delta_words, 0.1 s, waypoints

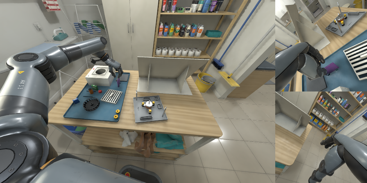R 488 140 133, 0 100 1, 25 -1 97, 96, tips 17 -13 122, 29 106 123, 6 107 125, -18 107 121. L -161 415 580, 1 100 0, -100 1 7, 14, tips 17 -31 124, 25 -62 125, 6 -62 125, -13 -41 67. Base. Head 15 45. Camera 512, 0 71 70, 100 0 0

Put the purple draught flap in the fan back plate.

R right 0t500500500i500500500m500500500r500500500 L right 2 down 12 near 1 close 1t500500500i500500500m500499499r500500500 B500500501
